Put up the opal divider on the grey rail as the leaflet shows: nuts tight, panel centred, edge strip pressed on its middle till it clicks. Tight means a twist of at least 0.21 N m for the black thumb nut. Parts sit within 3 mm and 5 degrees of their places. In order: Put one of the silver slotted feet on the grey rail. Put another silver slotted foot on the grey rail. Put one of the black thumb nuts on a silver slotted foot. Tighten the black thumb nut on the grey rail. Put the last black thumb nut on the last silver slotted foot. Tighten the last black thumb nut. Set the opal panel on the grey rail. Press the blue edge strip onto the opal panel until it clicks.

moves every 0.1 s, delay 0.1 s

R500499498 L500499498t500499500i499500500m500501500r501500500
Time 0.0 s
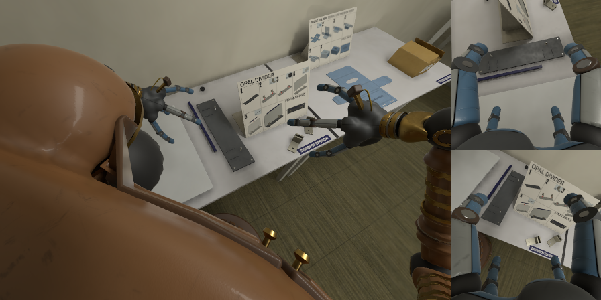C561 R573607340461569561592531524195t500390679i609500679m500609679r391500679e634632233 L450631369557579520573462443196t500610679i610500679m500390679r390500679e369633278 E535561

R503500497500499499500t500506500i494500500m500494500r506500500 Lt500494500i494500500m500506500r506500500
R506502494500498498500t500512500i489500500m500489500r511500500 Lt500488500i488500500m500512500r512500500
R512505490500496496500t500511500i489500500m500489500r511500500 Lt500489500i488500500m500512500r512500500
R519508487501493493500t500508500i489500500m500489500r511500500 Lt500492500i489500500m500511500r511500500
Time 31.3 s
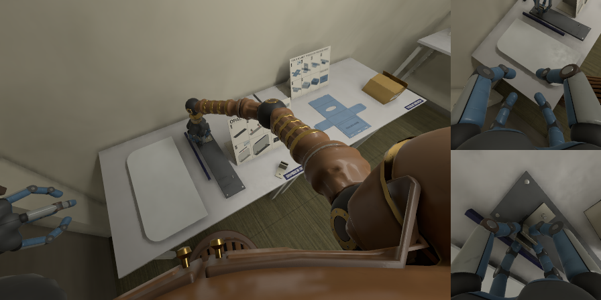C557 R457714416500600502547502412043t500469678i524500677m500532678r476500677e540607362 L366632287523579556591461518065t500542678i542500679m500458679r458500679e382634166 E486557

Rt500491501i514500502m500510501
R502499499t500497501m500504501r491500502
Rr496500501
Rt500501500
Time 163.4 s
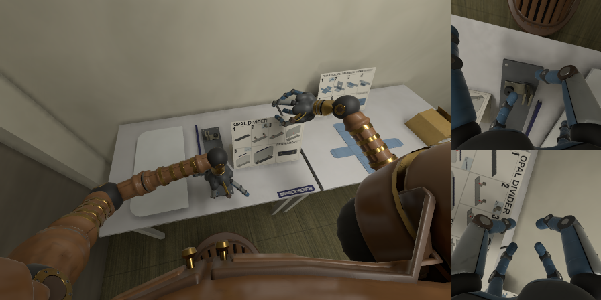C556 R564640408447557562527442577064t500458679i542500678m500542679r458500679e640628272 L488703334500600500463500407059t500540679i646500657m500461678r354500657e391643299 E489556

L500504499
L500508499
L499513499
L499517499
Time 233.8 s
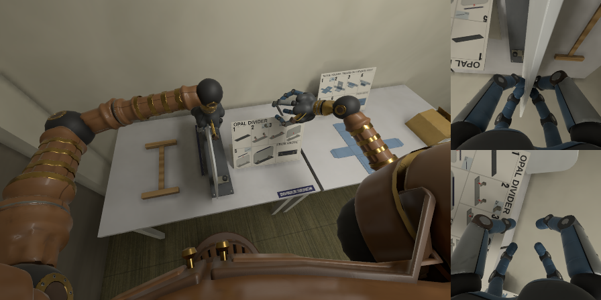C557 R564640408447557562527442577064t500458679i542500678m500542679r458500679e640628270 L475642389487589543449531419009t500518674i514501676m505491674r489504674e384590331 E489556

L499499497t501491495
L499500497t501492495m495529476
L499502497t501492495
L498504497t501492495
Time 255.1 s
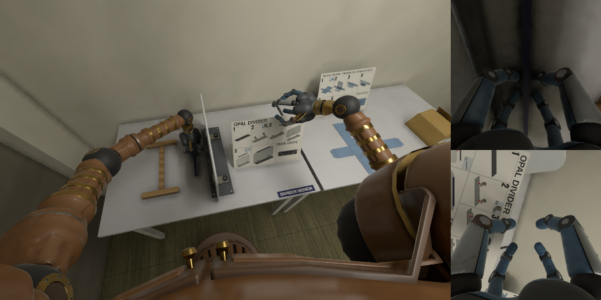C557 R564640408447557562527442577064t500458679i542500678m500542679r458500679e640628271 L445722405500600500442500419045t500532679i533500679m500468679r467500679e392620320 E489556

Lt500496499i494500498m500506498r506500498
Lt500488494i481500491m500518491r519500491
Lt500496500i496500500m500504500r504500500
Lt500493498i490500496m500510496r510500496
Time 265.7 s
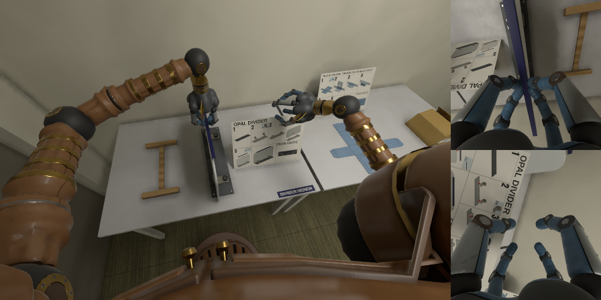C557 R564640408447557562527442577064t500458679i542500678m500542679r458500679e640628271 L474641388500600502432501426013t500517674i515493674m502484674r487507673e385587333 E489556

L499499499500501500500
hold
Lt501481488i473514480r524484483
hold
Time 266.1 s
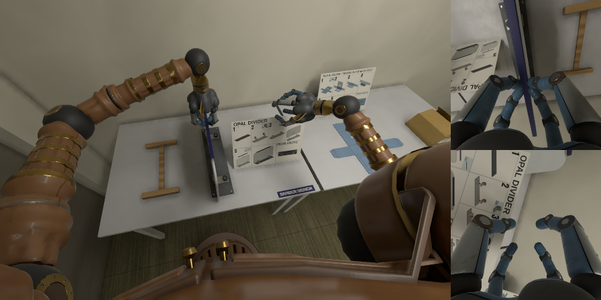C557 R564640408447557562527442577064t500458679i542500678m500542679r458500679e640628271 L474642388500600501431501427013t500517674i515493674m503484674r487507673e385586333 E489556

hold
L499499498
hold
Lt501481487i473515480m496527480r524483482
L499500498500499500500
hold
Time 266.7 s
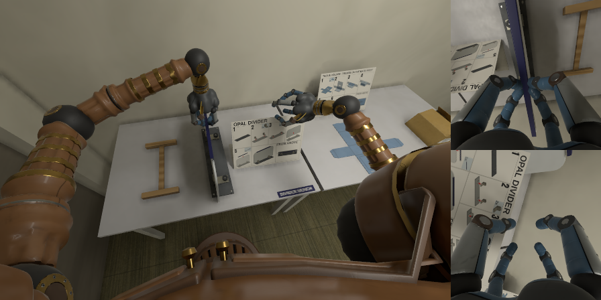C557 R564640408447557562527442577064t500458679i542500678m500542679r458500679e640628271 L474642388500600502431501427014t500517675i515494674m503484674r487507673e385586333 E489556

L499501498
L498501498
L498502498
L499503499t501481487i473516480r524482482
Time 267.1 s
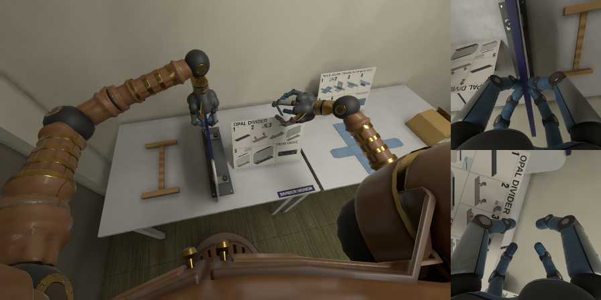C557 R564640408447557562527442577064t500458679i542500678m500542679r458500679e640628271 L474642388500600501432501427013t500517675i515494674m503484674r487507673e385586333 E489556

L500504499
L499504498
L499505498
L499506498
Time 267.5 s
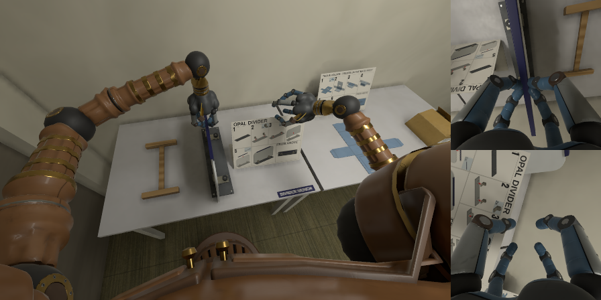C557 R564640408447557562527442577064t500458679i542500678m500542679r458500679e640628271 L474644388500600502432501427013t500517674i515494674m503484674r487507673e385587333 E489556

L499507498499500500500t501481488i473517480m495527481r523481483
hold
Lt500482489i473507481m497527481r525493482
hold
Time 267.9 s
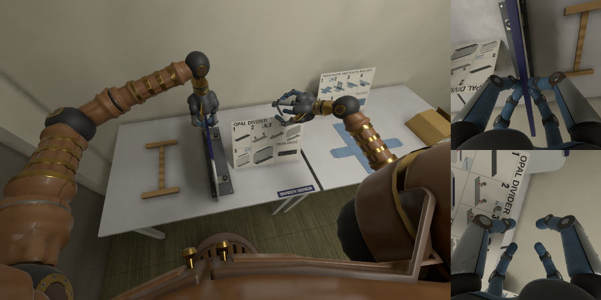C556 R564640408447557562527442577064t500458679i542500678m500542679r458500679e640628272 L474644389500600501432501427013t500517674i515493673m503484674r487507673e385588333 E489556

hold
L499504498
L499502498
L499499498
L499496498500499500500
L499494498
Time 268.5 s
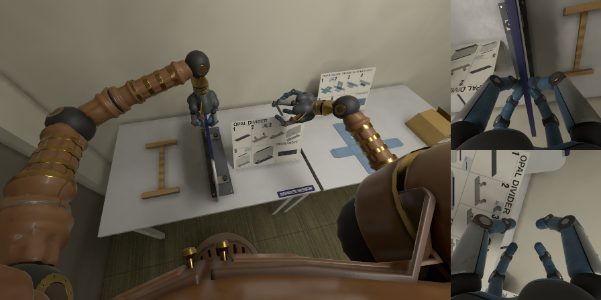C557 R564640408447557562527442577064t500458679i542500678m500542679r458500679e640628271 L474643388500600501432501427013t500517675i515493674m502484674r487508673e385587333 E489556

L500493498500498500500
L500495498
L499497498500499500500
hold
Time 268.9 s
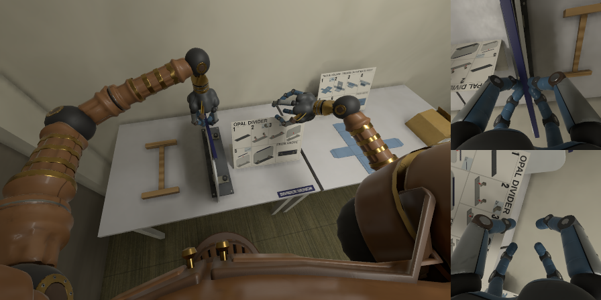C557 R564639408447557562527442577064t500458679i542500678m500542679r458500679e640628271 L474641388500600500433500425013t500517675i514493673m502484674r487508673e386587333 E489556

hold
hold
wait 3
L499499499500502499500
L499499499500503499500t500482488m499527481r525491482
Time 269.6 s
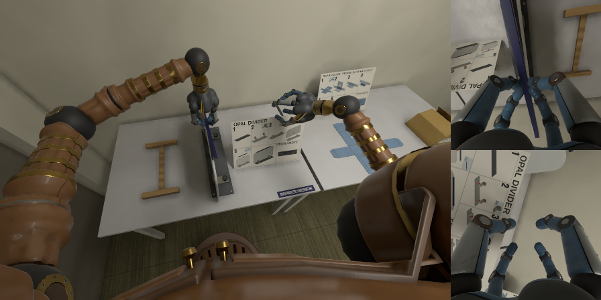C557 R564640408447557562527442577064t500458679i542500678m500542679r458500679e640628271 L474641388500600500434500425013t500517675i514493673m502484674r487508673e386587333 E489556

L499499499499504500500
L500499498499504500500
L500499498
hold
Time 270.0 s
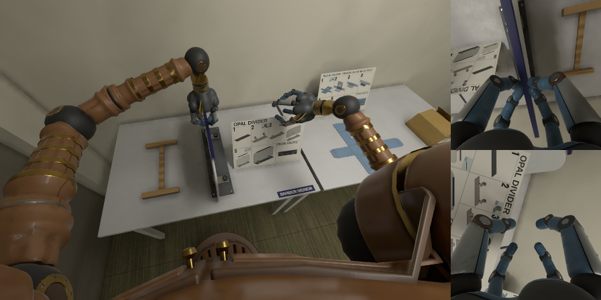C557 R564640408447557562527442577064t500458679i542500678m500542679r458500679e640628271 L474641388501600499429500429013t500517675i514493673m502484674r487508673e386587333 E489556

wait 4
L499500499
hold
L498500498
L498501498i474509482m500527481r525490482
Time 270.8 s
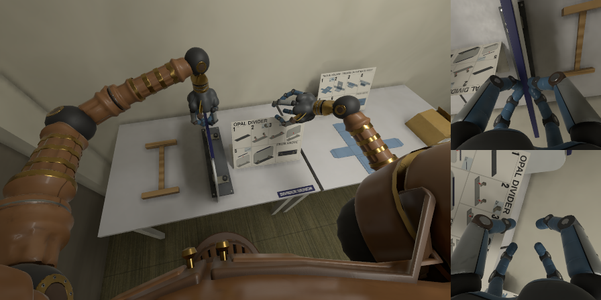C557 R564640408447557562527442577064t500458679i542500678m500542679r458500679e640628271 L474642388501600499429500429013t500517675i514493673m502484674r487508673e386587333 E489556

hold
L499501499
L499502499
L499504498
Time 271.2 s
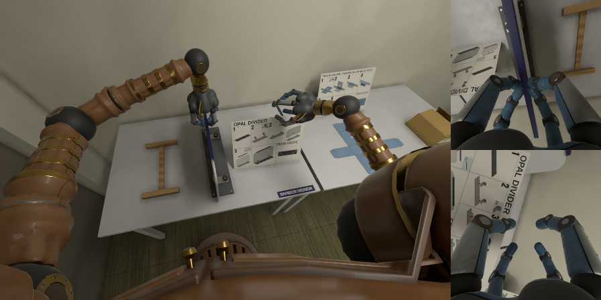C557 R564640408447557562527442577064t500458679i542500678m500542679r458500679e640628271 L474643388501600499429500429013t500517675i515493674m502484674r487508673e386587333 E489556

L499504498e501499501
L499504499
L499505499
L499506499
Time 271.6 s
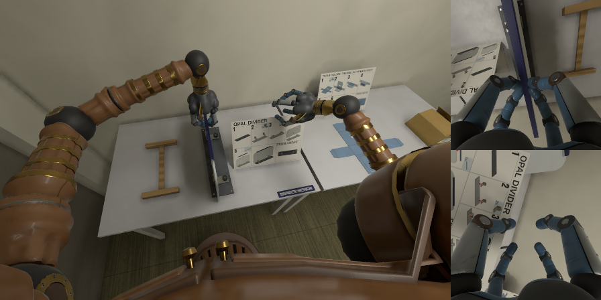C556 R564639408447557562527442577064t500458679i542500678m500542679r458500679e640628271 L474644389501600499429500429013t500517675i515493674m503484674r487508673e385587333 E489556

L499507499
hold
Li474507481m497527481r524492482
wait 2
L498505499
L499504499500499500500
L499503499500498500500
L499502499
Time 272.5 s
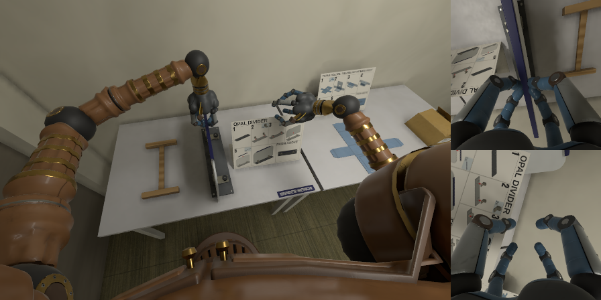C556 R564639408447557562527442577064t500458679i542500678m500542679r458500679e640628272 L474644389501600499430500429013t500517675i514493673m502484674r488508672e386587334 E489556

L499502499500498500500
hold
L499501499500498500500
hold
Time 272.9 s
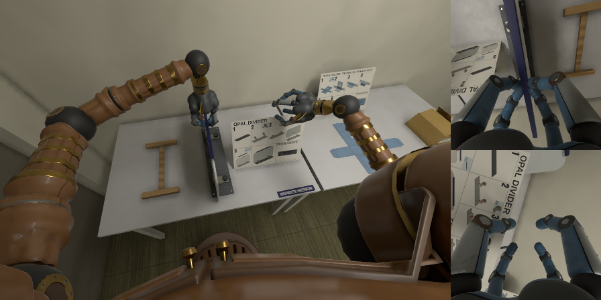C556 R564639408447557562527442577064t500458679i542500678m500542679r458500679e640628272 L474643389501600499431500428013t500517675i514493673m502484674r488508672e386587333 E489556

L499501499500498500500
hold
L499501498500498500500
hold
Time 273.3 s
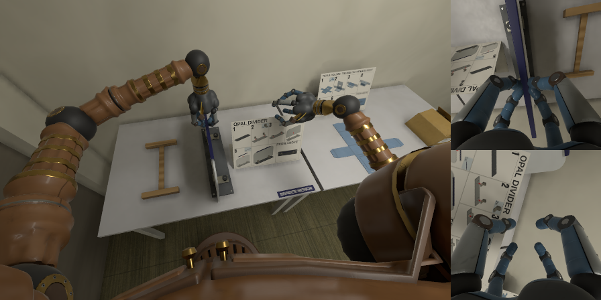C557 R564639408447557562527442577064t500458679i542500678m500542679r458500679e640628271 L474643389501600499432500427013t500517675i514493673m503484674r488508672e386587333 E489556

L499501499
hold
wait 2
L499501499500498500500
hold
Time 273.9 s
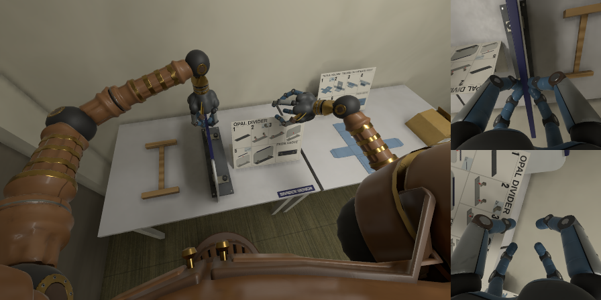C557 R564639408447557562527442577064t500458679i542500678m500542679r458500679e640628271 L474643388501600499433499426013t500517675i514493673m503484674r488508672e386587333 E489556

L499500499
hold
hold
hold
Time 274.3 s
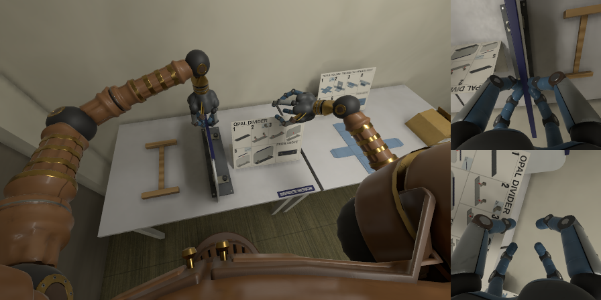C557 R564639408447557562527442577064t500458679i542500678m500542679r458500679e640628271 L474643388500600499433499426013t500517675i514493673m503484674r488508672e386587333 E489556

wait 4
L499500498
L499500498501501499500
L499500498501502499500
L498500498500502500500
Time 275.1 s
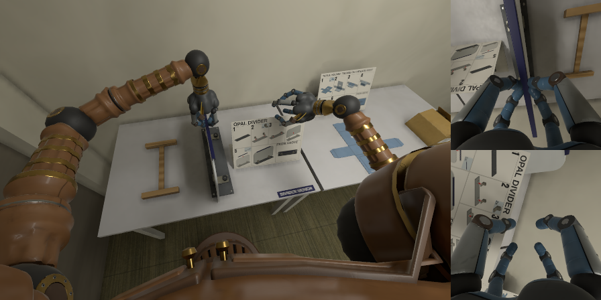C557 R564639408447557562527442577064t500458679i542500678m500542679r458500679e640628271 L474643388501600499432500427013t500517675i514493673m502484674r488508672e385588333 E489556

L498500498500502500500
L499500499500502500500
L499501499500502500500
hold
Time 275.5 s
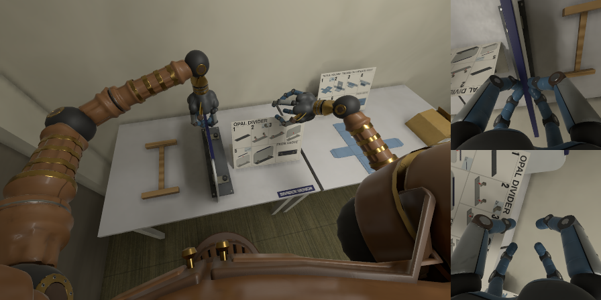C557 R564639408447557562527442577064t500458679i542500678m500542679r458500679e640628271 L474644388501600499430500429013t500517675i514493673m502484674r487508672e386587333 E489556

hold
L499499498500501500500
L499500498
L499501499
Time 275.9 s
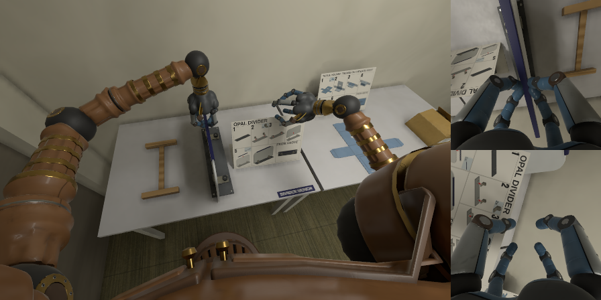C557 R564639408447557562527442577064t500458679i542500678m500542679r458500679e640628271 L474644388501600499429500430013t500517675i514493673m502484674r487508672e386588333 E489556

hold
hold
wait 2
L499500498
L499501498
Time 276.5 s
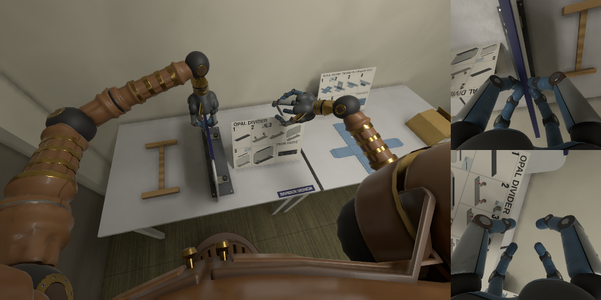C557 R564639408447557562527442577064t500458679i542500678m500542679r458500679e640628271 L474645388501600499429500430013t500517675i514493673m502484674r487508672e386588333 E489556

L499503498i475508483m499527481r524491483
L499503498
L499504498
L499504499
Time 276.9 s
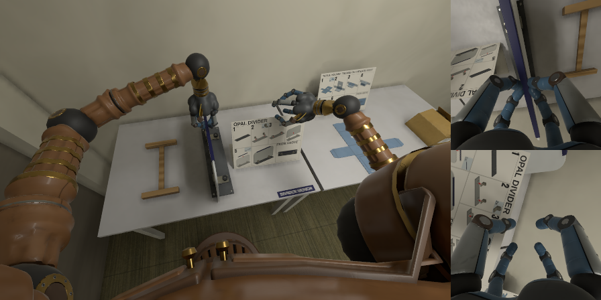C557 R564639408447557562527442577064t500458679i542500678m500542679r458500679e640628271 L474646388501600499429500430013t500517675i514493673m502484674r487508672e386589333 E489556

L499504498
L499505498
hold
L499505499500500500500
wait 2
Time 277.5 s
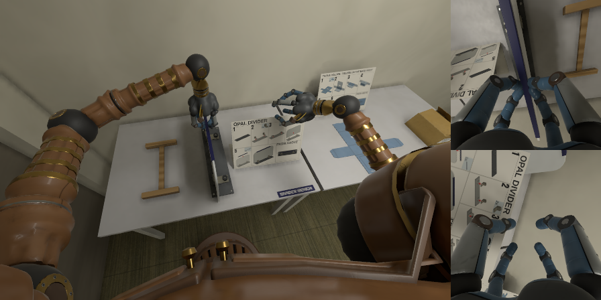C556 R564639408447557562527442577064t500458679i542500678m500542679r458500679e640628272 L474647389501600499429500430013t500517674i514493673m502485674r488508672e386589333 E489556

L499499499
hold
hold
hold
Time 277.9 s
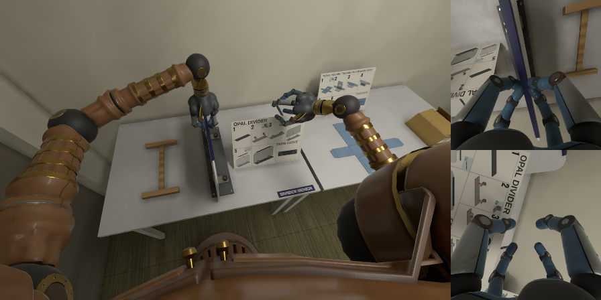C557 R564639408447557562527442577064t500458679i542500678m500542679r458500679e640628271 L474646388501600499429500430013t500517675i514493673m502485674r488508672e386589333 E489556

L499499498
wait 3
Li476506483m498525482r523493484
Lt500492495i489505493m498512492r511495493
Lt500501500i501501500m499499500r499499500
Lt500502500i502501500m499498500r498499500
Lt500502500i503502500m499498500r498499500
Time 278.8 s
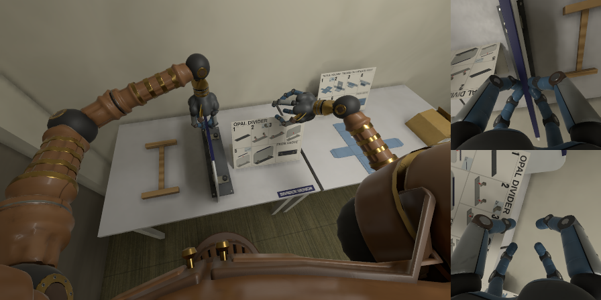C557 R564639408447557562527442577064t500458679i542500678m500542679r458500679e640628271 L474646388501600499429500430016t500518675i515492674m502483674r486509673e386589333 E489556

Lt500502500m499498500r498499500
Lt500503500i503501500m499497500r497499500
Lt500509502i512504503m499490502r487495503
Lt500509502i516506504m499489503r483495505
